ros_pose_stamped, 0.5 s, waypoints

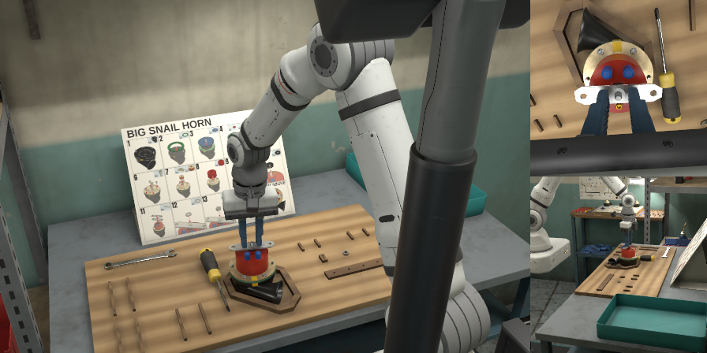R 519 125 995, -1 0 -100, 17 98 0, 21. Base. Camera -400 420 1704, 82 -29 -50, -34 -94 -1
pose: {position: {x: 0.5186, y: 0.1249, z: 0.9949}, orientation: {x: -0.087, y: -0.996, z: -0.002, w: 0.005}}
gripper: {position: 0.0211}
base: {forward: 0.0000, left: 0.0000, turn_left: 0.000}

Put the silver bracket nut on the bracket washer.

pose: {position: {x: 0.5202, y: 0.0921, z: 1.0170}, orientation: {x: -0.012, y: -1.000, z: -0.001, w: 0.005}}
gripper: {position: 0.0261}
